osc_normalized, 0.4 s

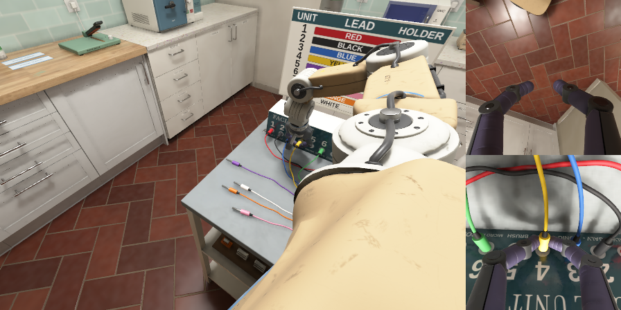R 218 -723 45, 0 -45 -89, 100 -1 0, 7, tips 0 -11 146, 0 13 146. L 325 294 188, 8 5 -100, -51 86 0, 25, tips 0 21 146, 0 -20 147. Base. Head -55 44. Camera 65 -69 590, 41 -59 -70, -82 -57 0

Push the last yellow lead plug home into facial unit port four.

[-0.005, -0.066, 0.005, -0.008, -0.005, 0.015, 1.00, 0.000, 0.000, 0.000, 0.000, -0.006, 0.001, -0.001, 0.011, -0.003, 0.000, 0.000, 0.000, 0.60, 0.000, 0.000, 0.000, 0.000, 0.000, 0.000, 0.000, 0.000, 0.000, 0.000, 0.000]
